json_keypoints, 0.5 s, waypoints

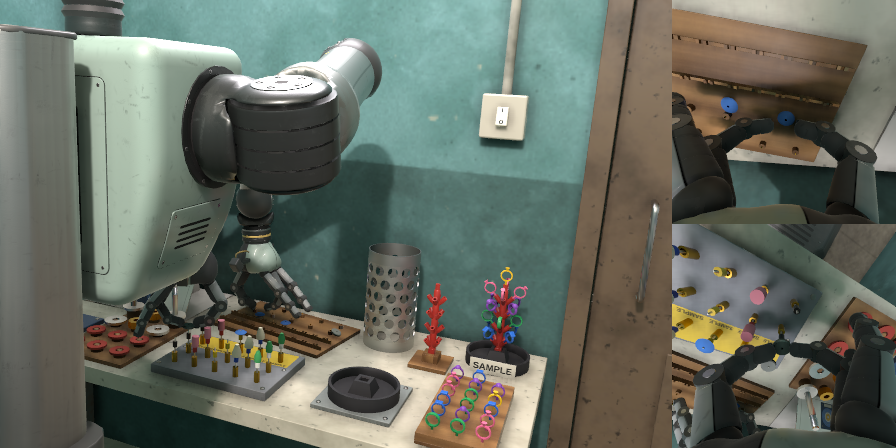R 353 85 65, -2 4 -100, -50 86 5, 13, tips 0 -18 129, 23 79 145, 0 13 131, -23 82 144. L 589 70 22, -1 -9 -100, 9 99 -9, 21, tips 0 20 129, 23 -103 129, 0 -18 130, -23 -102 129. Base. Camera -531 -540 500, 91 36 -22, 38 -92 5
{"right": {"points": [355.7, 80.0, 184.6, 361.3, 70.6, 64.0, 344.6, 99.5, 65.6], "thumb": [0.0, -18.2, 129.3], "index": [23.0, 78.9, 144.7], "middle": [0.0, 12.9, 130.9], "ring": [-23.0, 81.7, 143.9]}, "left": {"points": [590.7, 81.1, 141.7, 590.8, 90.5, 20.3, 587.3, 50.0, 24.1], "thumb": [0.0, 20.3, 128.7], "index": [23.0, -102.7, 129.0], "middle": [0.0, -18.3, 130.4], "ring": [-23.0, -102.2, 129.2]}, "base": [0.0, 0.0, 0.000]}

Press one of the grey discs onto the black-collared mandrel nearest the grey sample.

{"right": {"points": [355.9, 79.7, 177.0, 358.2, 76.1, 56.7, 348.1, 93.4, 57.6], "thumb": [0.0, -7.1, 123.0], "index": [23.0, 78.0, 144.6], "middle": [0.0, -3.3, 121.1], "ring": [-23.0, 78.5, 145.1]}, "left": {"points": [590.7, 81.1, 141.6, 590.8, 90.5, 20.3, 587.2, 50.2, 24.0], "thumb": [0.0, 20.1, 128.7], "index": [23.0, -102.9, 129.4], "middle": [0.0, -18.2, 130.5], "ring": [-23.0, -102.1, 130.0]}, "base": [0.0, -0.1, 0.000]}
